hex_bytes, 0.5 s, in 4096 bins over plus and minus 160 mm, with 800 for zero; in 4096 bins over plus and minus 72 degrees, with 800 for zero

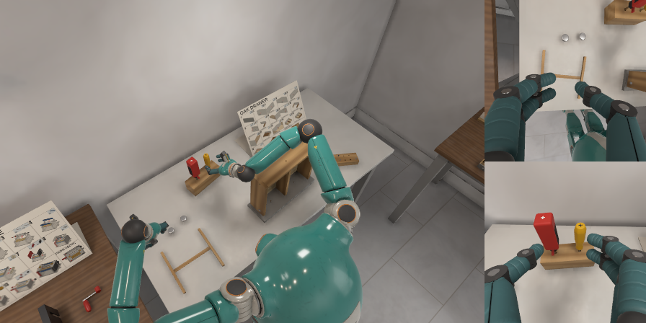R -149 1146 848, -63 50 59, 70 4 71, 57, tips 0 -38 145, 12 37 147, -12 37 147. L -328 1067 464, 1 94 35, 75 -24 62, 25, tips 0 22 146, 12 -20 147, -12 -20 147. Base. Camera 1403, -1 80 60, 100 2 0

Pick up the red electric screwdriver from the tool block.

5EA5C6B3B7E295D7C68B7800800800800800800800800800800800800800800800CDC800800800800800800800800800800800800
